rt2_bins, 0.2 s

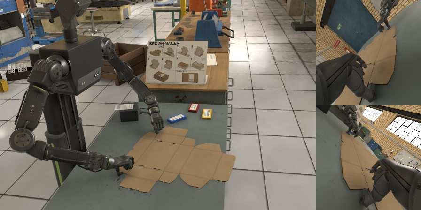R 374 -164 9, 22 30 -93, 53 76 37, 29, tips 12 10 91, 13 68 91, 5 37 63, -8 34 56, -18 33 50. L 374 178 9, 22 -30 -93, -53 76 -37, 29, tips 12 -10 91, 13 -67 92, 5 -37 62, -8 -33 55, -18 -33 50. Base. Camera 1020 -1177 900, -38 82 -43, 92 39 -6

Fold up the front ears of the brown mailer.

0 121 125 128 128 128 128 168 128 128 128 128 128 128 128 128 128 128 128 128 128 128 128 121 125 128 128 128 128 174 128 128 127 128 128 128 128 128 128 128 128 128 128 128 128 128 128 128
